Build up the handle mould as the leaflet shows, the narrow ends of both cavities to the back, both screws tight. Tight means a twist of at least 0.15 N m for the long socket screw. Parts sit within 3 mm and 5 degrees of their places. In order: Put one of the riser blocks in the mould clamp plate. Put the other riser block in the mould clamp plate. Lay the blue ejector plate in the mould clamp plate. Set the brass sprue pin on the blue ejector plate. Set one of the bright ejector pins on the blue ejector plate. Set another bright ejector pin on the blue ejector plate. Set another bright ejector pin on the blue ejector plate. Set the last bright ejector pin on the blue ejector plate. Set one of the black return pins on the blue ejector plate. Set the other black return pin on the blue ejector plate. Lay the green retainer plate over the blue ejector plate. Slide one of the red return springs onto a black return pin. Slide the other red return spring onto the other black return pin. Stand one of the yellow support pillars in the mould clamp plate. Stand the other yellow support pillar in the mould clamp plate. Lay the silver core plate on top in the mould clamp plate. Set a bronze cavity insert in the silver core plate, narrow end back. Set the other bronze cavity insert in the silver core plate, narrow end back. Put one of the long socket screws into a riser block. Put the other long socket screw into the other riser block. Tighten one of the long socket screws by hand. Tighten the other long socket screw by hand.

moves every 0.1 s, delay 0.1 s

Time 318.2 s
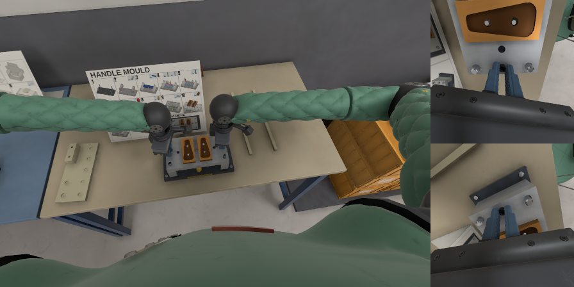C560 R505677349500600500481500402011e630608341 L455677342500600499478499402012e340583312 E491560

R501498498500556500500e498521487 L500498499500556501500
R500498498500557500500 L500498499500557501500
R500498498500557500500 L500498499500557500500e509475516
R500498498500556500500 L500498499500557500500
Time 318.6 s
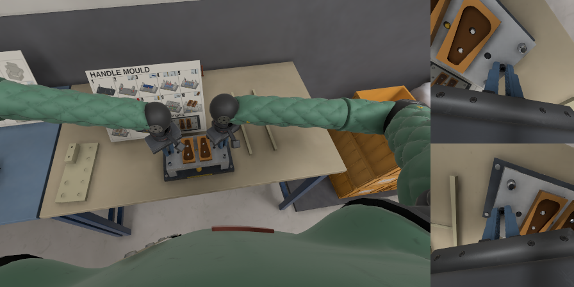C560 R505676349500600500416500446011e630617334 L455676342499600500414499449012e342573318 E491560

R500498498500556500500 L500498499500556500500
R500498498500550500500 L500498499500549500500
R500498499500541500500 L500498499500540500500
R500499499500525500500 L500498499500524501500
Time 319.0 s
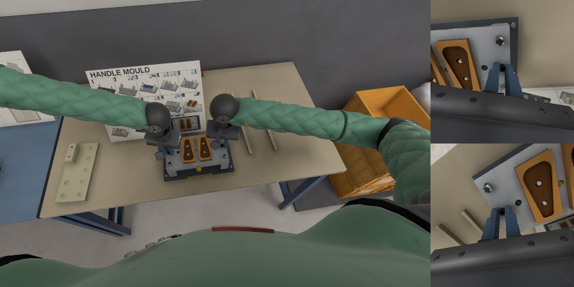C560 R505676349500600499402500518012e629627327 L455676342499600500403499523011e345564323 E491560

L500498499500508501500
L500498499500502500500
hold
hold
hold
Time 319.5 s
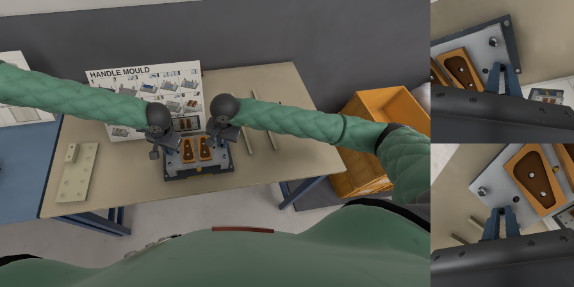C560 R505676349500600499405500532012e628630324 L455676342499600500407499536010e346561325 E491560

hold
hold
R501499498
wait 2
R501499498500520500500 L500498499500519500500e506489507
R501499498500536500500 L499498499500536500500
R501499498500529500500 L500498499500529500500
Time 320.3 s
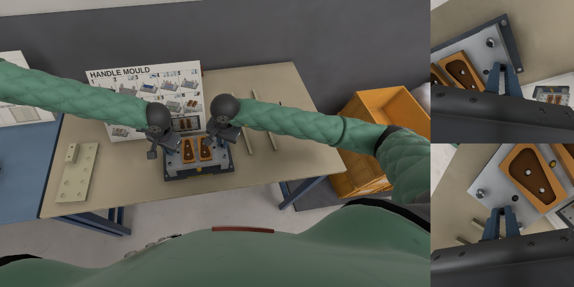C560 R505676349500600500413500549011e628632323 L456676342499600500414499551010e347560326 E491560

R502499499500511499500 L499498499500512501500
hold
hold
R502499499500501499520 L499497499500501500519
